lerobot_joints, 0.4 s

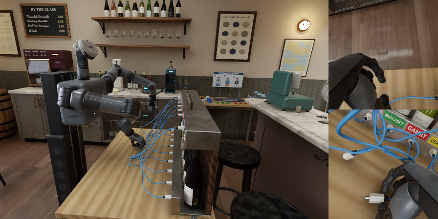R joints 84 11 -104 102 -142 70 -49, 335 142 4, -8 21 -97, 100 1 -8, 8, tips 17 29 107, 25 64 109, 6 44 75, -13 40 66. L joints 73 117 -97 103 -76 64 -59, 427 469 183, 36 -48 -80, 41 -69 60, 11, tips 17 -27 108, 26 -66 109, 6 -44 75, -13 -40 67. Torso joints 667. Base. Camera 601 -997 636, -7 96 -28, 100 8 2
{"right_j1.pos": 83.9, "right_j2.pos": 10.9, "right_j3.pos": -103.5, "right_j4.pos": 102.0, "right_j5.pos": -141.9, "right_j6.pos": 69.7, "right_j7.pos": -48.6, "right_grip.pos": 8, "right_thumb_x.pos": 17.2, "right_thumb_y.pos": 29.4, "right_thumb_z.pos": 107.4, "right_index_x.pos": 25.5, "right_index_y.pos": 63.7, "right_index_z.pos": 109.2, "right_middle_x.pos": 5.6, "right_middle_y.pos": 43.8, "right_middle_z.pos": 74.8, "right_ring_x.pos": -13.1, "right_ring_y.pos": 40.5, "right_ring_z.pos": 66.4, "left_j1.pos": 72.9, "left_j2.pos": 116.8, "left_j3.pos": -96.7, "left_j4.pos": 103.4, "left_j5.pos": -75.9, "left_j6.pos": 64.1, "left_j7.pos": -59.4, "left_grip.pos": 12, "left_thumb_x.pos": 17.3, "left_thumb_y.pos": -27.2, "left_thumb_z.pos": 107.9, "left_index_x.pos": 25.7, "left_index_y.pos": -65.9, "left_index_z.pos": 108.9, "left_middle_x.pos": 5.6, "left_middle_y.pos": -44.1, "left_middle_z.pos": 75.2, "left_ring_x.pos": -13.1, "left_ring_y.pos": -40.1, "left_ring_z.pos": 66.9, "t1.pos": 667.1, "forward.pos": 0.0, "left.pos": 0.0, "turn_left.pos": 0.0}

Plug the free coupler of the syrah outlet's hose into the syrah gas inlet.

{"right_j1.pos": 83.9, "right_j2.pos": 11.8, "right_j3.pos": -104.1, "right_j4.pos": 102.8, "right_j5.pos": -142.3, "right_j6.pos": 69.3, "right_j7.pos": -48.3, "right_grip.pos": 1, "right_thumb_x.pos": 17.2, "right_thumb_y.pos": 34.4, "right_thumb_z.pos": 107.4, "right_index_x.pos": 24.3, "right_index_y.pos": 56.8, "right_index_z.pos": 109.2, "right_middle_x.pos": 5.6, "right_middle_y.pos": 43.5, "right_middle_z.pos": 74.0, "right_ring_x.pos": -13.3, "right_ring_y.pos": 40.2, "right_ring_z.pos": 65.9, "left_j1.pos": 72.9, "left_j2.pos": 116.8, "left_j3.pos": -96.7, "left_j4.pos": 103.4, "left_j5.pos": -75.9, "left_j6.pos": 64.1, "left_j7.pos": -59.4, "left_grip.pos": 12, "left_thumb_x.pos": 17.2, "left_thumb_y.pos": -27.3, "left_thumb_z.pos": 107.9, "left_index_x.pos": 25.6, "left_index_y.pos": -66.2, "left_index_z.pos": 108.9, "left_middle_x.pos": 5.6, "left_middle_y.pos": -43.7, "left_middle_z.pos": 75.2, "left_ring_x.pos": -13.2, "left_ring_y.pos": -40.1, "left_ring_z.pos": 67.0, "t1.pos": 667.1, "forward.pos": 0.0, "left.pos": 0.0, "turn_left.pos": 0.0}
